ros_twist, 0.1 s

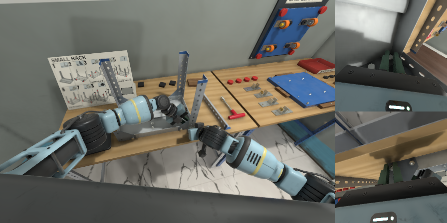R 511 -95 22, 64 23 -73, -29 96 5, 12. L 547 -77 25, -2 -73 -68, 20 -67 72, 12. Base. Head 5 49. Camera 142 6 575, 66 5 -75, 8 -100 0

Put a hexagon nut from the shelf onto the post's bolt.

right_twist: {linear: {x: 0.004, y: -0.001, z: 0.000}, angular: {x: 0.25, y: 0.07, z: 0.00}}
right_gripper: {position: 0.000}
left_twist: {linear: {x: 0.000, y: 0.000, z: 0.000}, angular: {x: 0.00, y: 0.00, z: 0.00}}
left_gripper: {position: 0.000}
cmd_vel: {linear: {x: 0.000, y: 0.000}, angular: {z: 0.00}}
head: {pan: 0.00, tilt: 0.00}
